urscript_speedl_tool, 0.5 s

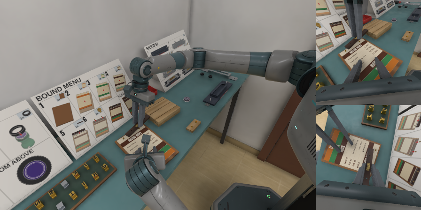R -122 537 542, -16 97 -19, -80 -2 60, 23. L -75 575 415, -5 64 77, 100 0 6, 50. Base. Camera 1454, -3 63 78, 100 5 0

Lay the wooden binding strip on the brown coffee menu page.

speedl(in_tool([0.032, 0.051, 0.039, -0.03, 0.05, 0.22]), a=5) # right
rq_move(215) # right
speedl(in_tool([0.000, 0.000, 0.000, 0.00, 0.00, 0.00]), a=5) # left
rq_move(155) # left
set_base([0.000, 0.000, 0.000])
